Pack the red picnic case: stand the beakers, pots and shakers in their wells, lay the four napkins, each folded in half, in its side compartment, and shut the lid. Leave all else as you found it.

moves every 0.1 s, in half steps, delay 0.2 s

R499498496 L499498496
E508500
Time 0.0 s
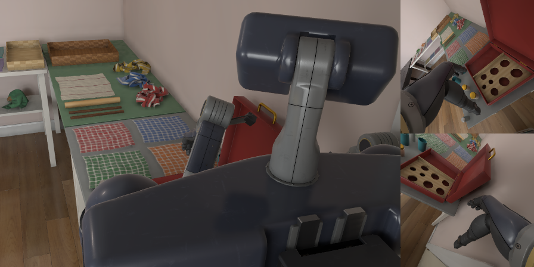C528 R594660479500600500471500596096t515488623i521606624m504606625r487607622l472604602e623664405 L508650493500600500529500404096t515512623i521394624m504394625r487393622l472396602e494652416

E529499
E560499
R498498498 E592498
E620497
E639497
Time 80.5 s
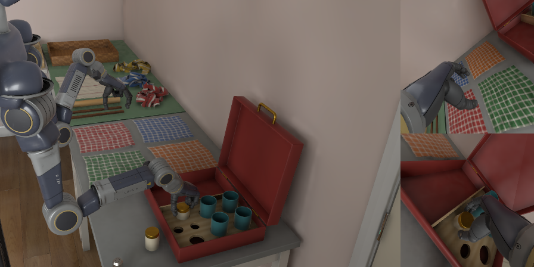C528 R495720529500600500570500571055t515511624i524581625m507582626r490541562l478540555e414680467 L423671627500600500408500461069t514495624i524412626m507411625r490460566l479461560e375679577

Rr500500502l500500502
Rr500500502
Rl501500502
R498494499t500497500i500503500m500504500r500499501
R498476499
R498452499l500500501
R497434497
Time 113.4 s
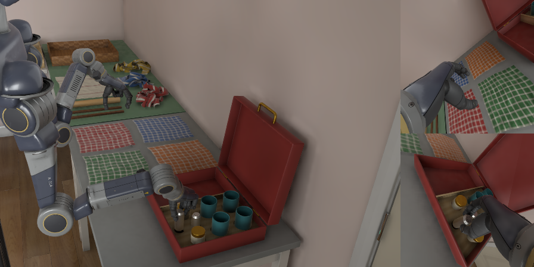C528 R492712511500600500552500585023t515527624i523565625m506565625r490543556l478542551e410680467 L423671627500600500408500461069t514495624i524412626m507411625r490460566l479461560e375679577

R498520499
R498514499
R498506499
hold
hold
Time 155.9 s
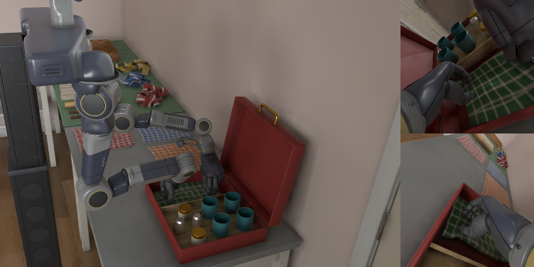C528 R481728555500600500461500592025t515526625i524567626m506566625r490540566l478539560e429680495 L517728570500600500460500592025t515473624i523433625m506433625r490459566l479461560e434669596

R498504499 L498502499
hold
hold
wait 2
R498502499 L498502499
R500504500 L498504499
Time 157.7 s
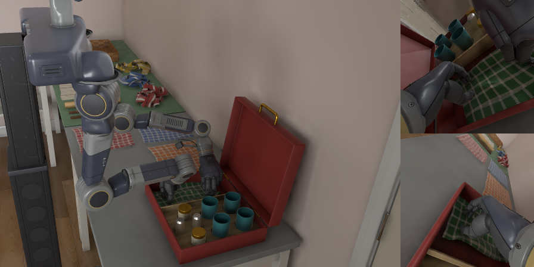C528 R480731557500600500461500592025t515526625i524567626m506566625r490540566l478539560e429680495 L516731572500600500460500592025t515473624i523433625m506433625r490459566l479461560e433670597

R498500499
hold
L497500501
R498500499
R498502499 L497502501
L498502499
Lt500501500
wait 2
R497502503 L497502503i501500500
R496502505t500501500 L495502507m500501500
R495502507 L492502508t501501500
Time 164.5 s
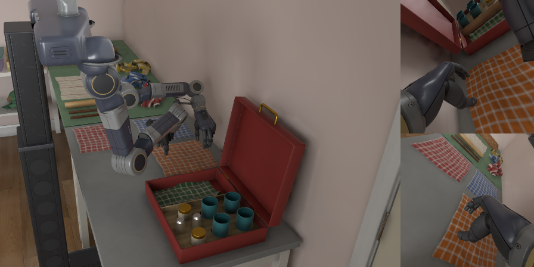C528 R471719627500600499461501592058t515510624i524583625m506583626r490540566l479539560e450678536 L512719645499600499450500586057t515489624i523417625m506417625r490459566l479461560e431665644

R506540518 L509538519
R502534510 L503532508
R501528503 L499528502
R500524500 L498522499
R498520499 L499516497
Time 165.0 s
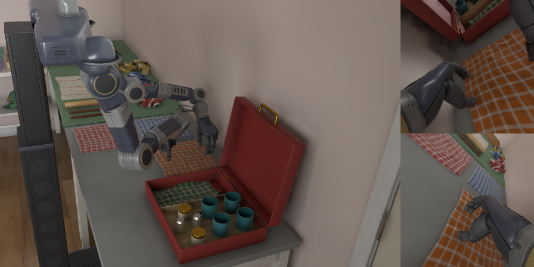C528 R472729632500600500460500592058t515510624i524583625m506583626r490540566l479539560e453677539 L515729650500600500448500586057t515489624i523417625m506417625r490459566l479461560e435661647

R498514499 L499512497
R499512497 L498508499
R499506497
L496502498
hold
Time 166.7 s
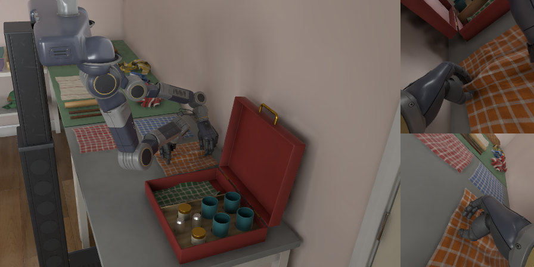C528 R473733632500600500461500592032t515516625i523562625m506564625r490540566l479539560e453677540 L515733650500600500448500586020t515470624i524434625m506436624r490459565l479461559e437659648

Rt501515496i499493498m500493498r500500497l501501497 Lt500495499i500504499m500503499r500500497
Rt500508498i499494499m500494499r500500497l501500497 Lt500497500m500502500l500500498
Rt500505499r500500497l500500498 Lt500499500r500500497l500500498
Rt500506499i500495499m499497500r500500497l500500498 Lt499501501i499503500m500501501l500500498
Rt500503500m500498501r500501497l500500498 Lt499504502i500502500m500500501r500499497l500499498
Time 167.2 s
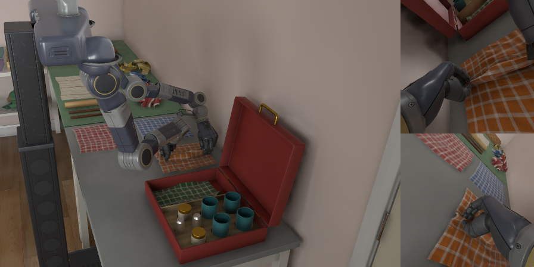C528 R472733632500600500460500592000t516539621i522552623m506553622r490540561l479539555e453677540 L515733650500600500448500586000t517455620i523442624m506445623r490460560l479460555e437659647

R498500499t500500501i500496500m500499502l500501498 Lt499505502m500499501
Rt500498501i500497500m500500501 Lt499505502i500501501r499498499l500499499
Rt499498501i500498500m500501501r499502499 Lt499504502i500500501m500498501r499499501l500500501
Rt499498501i500498500r499502500l500501500 Lt500503502r500500503l500500502
Rt499498501i500499501m500501501r500501502l500500501 Lt500502501r500501504l500501503
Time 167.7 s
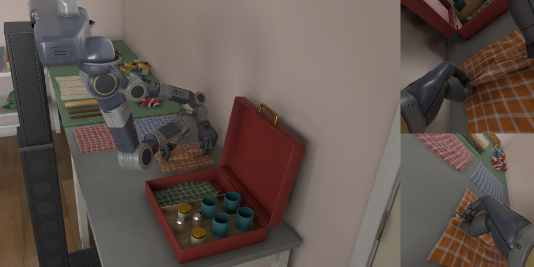C528 R473733632500600500461500592000t516537622i523551624m506551623r491541557l479540552e453677540 L515733650500600500448500586002t515461623i523444625m506444624r490458557l479459552e437659647

Rt500498501i500500501r500499503l500500503 Lm501500500l501501503
Rm500500501r500499503l501499503 Lr500501503
Rr500499503l501499503 Ll501500502
Rt500502500i500499500m500498500r500499503 Lt500498500i500501500m500502500r500500502
Rt501508497i499495498m500495498r500500501 Lt501492498i500504499m499504499r500499500
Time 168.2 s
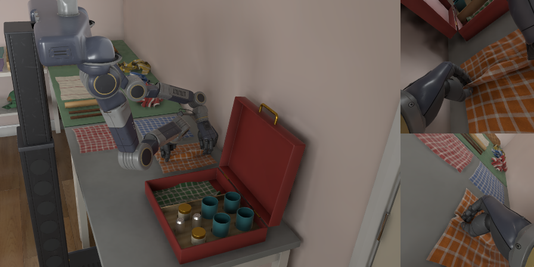C528 R473733632500600500461500592002t515534624i523549625m506552624r490541560l478540554e453677540 L515733650500600500448500586004t515463624i523444625m506443625r490459562l479460556e437659647

R499500497t501515495i498492497m499492496r500501498l500501499 L498500499t502485494i499508497m499507497r500499498l500500498
Rt502518494i498491496m499492496r500500497l500500498 Lt502483493i498510496m499508496r500500497
Rr500500497l500500498 Lt501486494r500500497l500500498
Rr500501497l500501498 Li498508497r500500497l501499498
Ri497491496r500501497l500501498 Ll501499498
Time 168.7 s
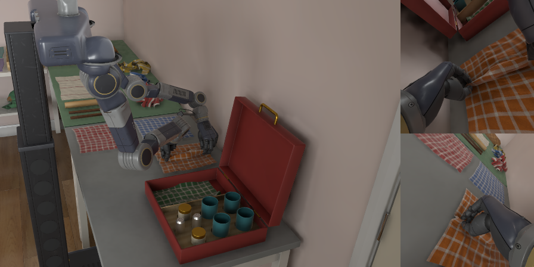C528 R473733632500600500461500592000t515537623i523548625m505548623r490541560l479540555e453677540 L515733650500600500448500586000t516458622i523445625m506447624r490459561l479460556e437659648

Rt502516494m500493497l500501498 Lr500499497l500499498
Rr499501498l500501498 Ll500500498
Ll500499498
Ri496491496 Lr499499499
Lr499499499l500499499
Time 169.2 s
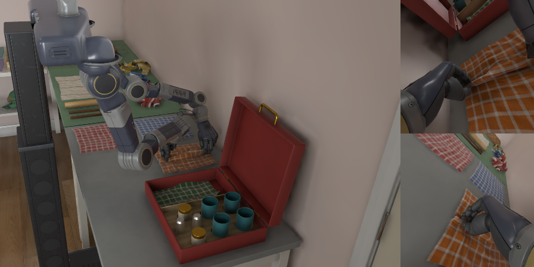C528 R473733632500600500461500592000t515538623i525548625m505548624r490542556l478541551e453677540 L515733650500600500449500586000t516458622i523445625m506447623r490458557l479459552e437659648

hold
R498500499
hold
L498498499
R498494499 L498494499
R498490499 L498488499
R498486499 L496482498i499509497
R498480499 L496480498500502500500
R499474497 L497476497
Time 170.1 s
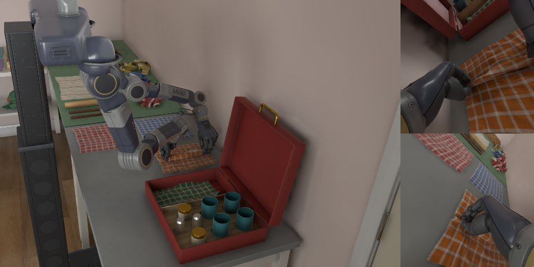C528 R473732632500600500460500592000t515538623i524548625m505548624r490543556l478542551e453677540 L515732650500600500448500586000t516458622i523445625m506447623r490457556l478458551e436660647

R499470497 L497470497500504500500m500506498
R495466496 L495464496500504500500
R492462492 L494460493500504500500
R489460489 L489460489500504500500t501485494m500506497
R487460486 L485460485500504500500
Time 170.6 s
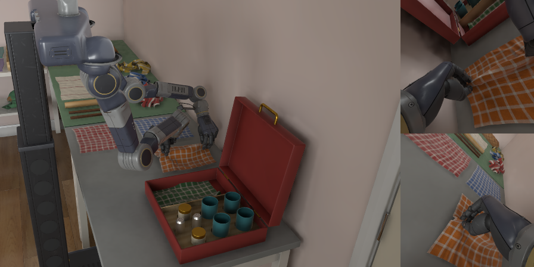C528 R472724631500600500461500592000t515538623i524548625m505548624r490543556l478542551e452677539 L515724650500600500451500587000t516458623i524446625m506448624r490457556l478458551e434662646

R486462483 L485460485500504500500
R486462483 L485462485500506500500i497509497m499507497
R485462485 L486462483
R485462485 L486462483499504502500
R485462485 L483462484499506502500
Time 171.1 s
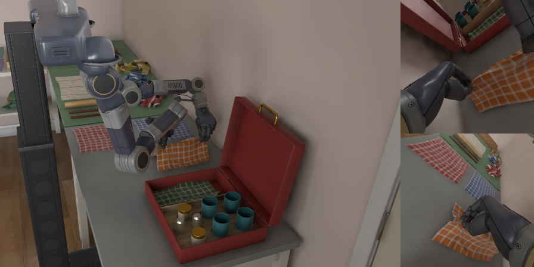C528 R469714628500600500461500592000t515538623i524548625m505548624r490543556l478542551e450678537 L511714646500600501455500589000t516458623i524446625m506448624r490457556l478458551e431665645

R484462482 L485460485t502484494
R484462482 L485462485500504500500
R485464485 L485464485500506500500
R488468486 L487468486i499510496
R491476490 L489476489500502500500t502484493
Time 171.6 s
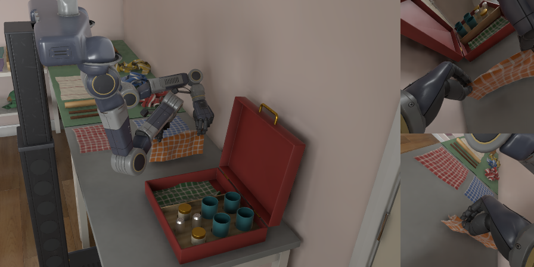C528 R465704624500600500461500592000t515538623i524548625m505548624r490543556l478542551e448678535 L508704642500600500458500591000t515458623i523446625m505448624r490457556l478458551e430667643

Li498510496m500507496
R496498498
L498498499
hold
hold
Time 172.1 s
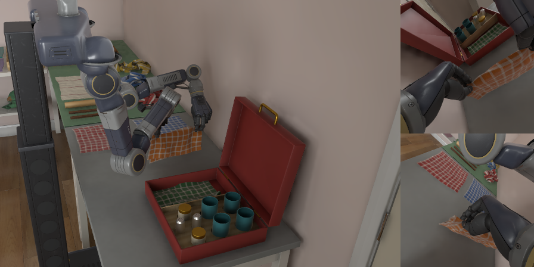C528 R463699622500600500461500592000t515538623i524548625m505548624r490543556l478542551e448679535 L506699640500600500460500592000t516458623i524447625m506448624r490457556l478458551e429667643

hold
hold
hold
hold
hold
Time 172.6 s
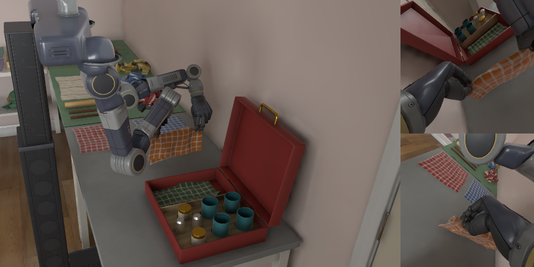C528 R463699622500600500461500592000t515538623i524548625m505548624r490543556l478542551e448679535 L506699640500600500460500592000t516458623i524447625m506448624r490457556l478458551e429667643

hold
hold
hold
hold
hold
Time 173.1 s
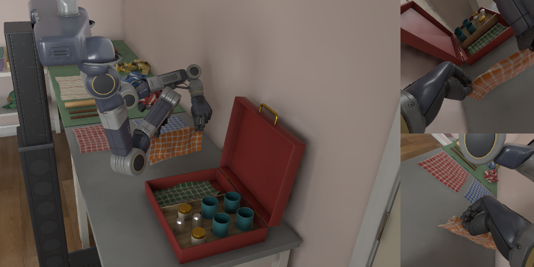C528 R463699622500600500461500592000t515538623i524548625m505548624r490543556l478542551e448679535 L506699640500600500460500592000t516458623i524447625m506448624r490457556l478458551e429667643

hold
B499496500
B495485500
R500498496 B490471500
B487458500
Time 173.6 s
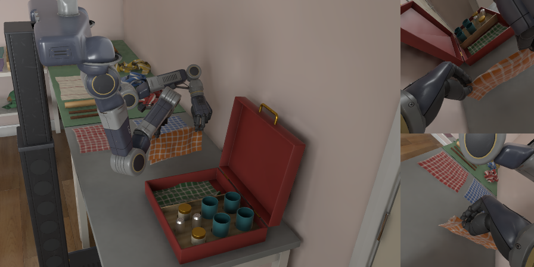C528 R463699621500600500461500592000t515538623i524548625m505548624r490543556l478542551e448679535 L506699640500600500460500592000t516458623i524447625m506448624r490457556l478458551e429667642

B485451500
B484451500
B486457500
B490468500
B495483500
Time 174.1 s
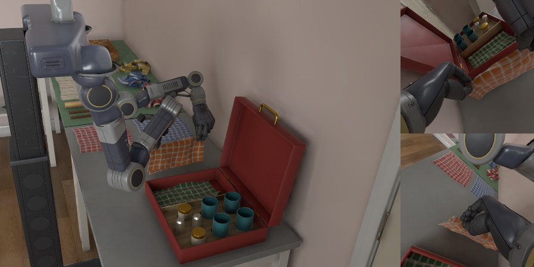C528 R466698596500600500461500592000t515538623i524548625m505548624r490543556l478542551e450679511 L508698615500600501460499592000t516458623i524447625m506448624r490457556l478458551e431667619

hold
hold
hold
L498498495
hold
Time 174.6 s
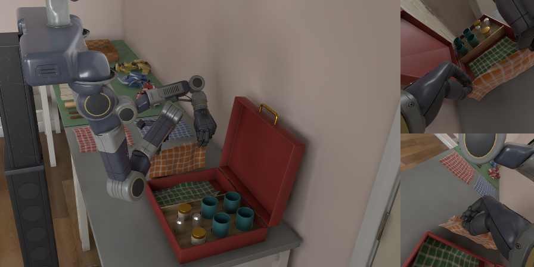C528 R467699589500600500460500592000t515538623i524548625m505548624r490543556l478542551e451678502 L509699607500600500460500592000t516458623i524447625m506448624r490457556l478458551e432667610

hold
hold
hold
hold
hold
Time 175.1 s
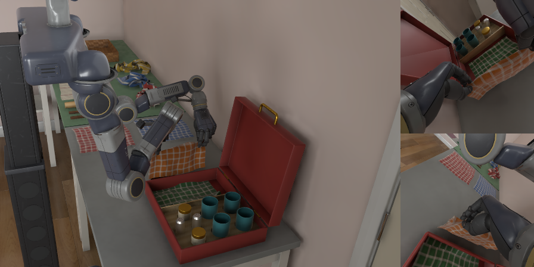C528 R467699588500600500461500592000t515538623i524548625m505548624r490543556l478542551e451678502 L509699606500600501460499592000t516458623i524447625m506448624r490457556l478458551e432667609

hold
R500506489 L500504489
R502512479 L502512479
R506516472 L506518472
R507520468 L507520468
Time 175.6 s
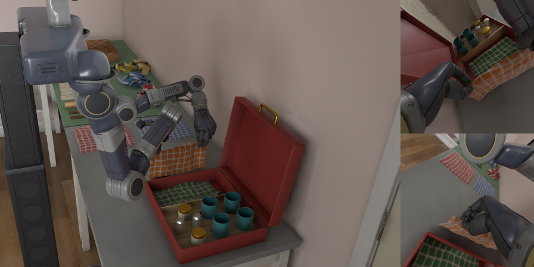C528 R467699588500600500461500592000t515538623i524548625m505548624r490543556l478542551e450679502 L509699606500600500460500592000t516458623i524447625m506448624r490457556l478458551e432667609

R507520468 L510518467
R512516468 L512516468
R514516467 L512516468
R512516466 L512516466
R510516465 L512514466
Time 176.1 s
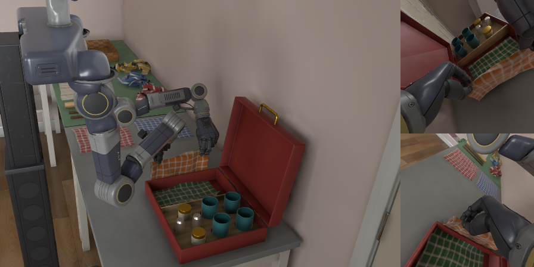C528 R470705578500600500461500592000t515538623i524548625m505548624r490543556l478542551e441680497 L512705597500600500460499592000t516458623i524447625m506448624r490457556l478458551e433668606

R512516466 L512514466
R512516468 L512514466
R512514466 L512514466499500497500
R512514466 L512514468
R512514466 L512514468
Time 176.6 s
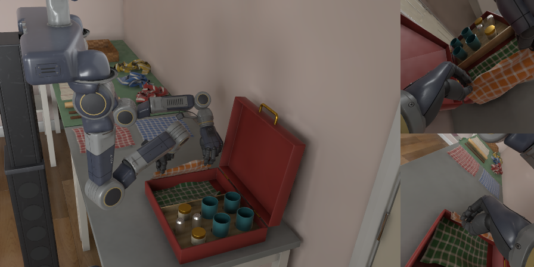C528 R473709570500600500461500592000t515538623i524548625m505548624r490543556l478542551e436681496 L516709588500600501460499592000t516458623i524447625m506448624r490457556l478458551e434667603

R512514466 L512512466
R512514466 L510512465
R512514466 L512514466
R512514468 L512514466
R513516469 L512514468
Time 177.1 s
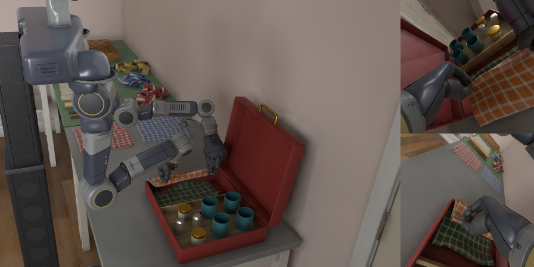C528 R478714560500600500461500592000t515538623i524548625m505548624r490543556l478542551e430681496 L520714578500600500460500592000t516458623i524447625m506448624r490457556l478458551e437665600

R512516468 L512516468
R512518468 L512516468
R510520472 L510518472
R508522477 L508522477
R504526485 L504526485
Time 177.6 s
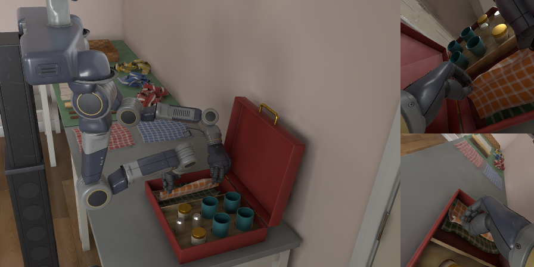C528 R481718552500600500461500592000t515538623i524548625m505548624r490543556l478542551e428681496 L524718570500600500460500592000t516458623i524447625m506448624r490457556l478458551e440663597

R501526492 L501526492
R500522496 L499520497
L498510499
R498502499
hold
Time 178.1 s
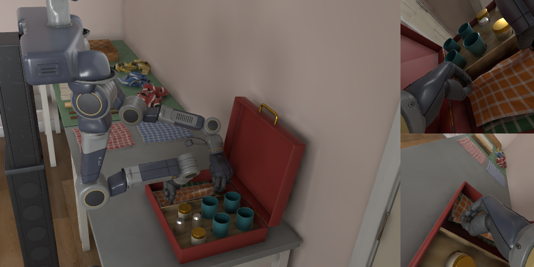C528 R483725548500600500460500592000t515538623i524548625m505548624r490543556l478542551e427681496 L526725566500600500460500592000t516458623i524447625m506448624r490457556l478458551e443661595

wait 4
L497500501
hold
L497498501
hold
hold
hold
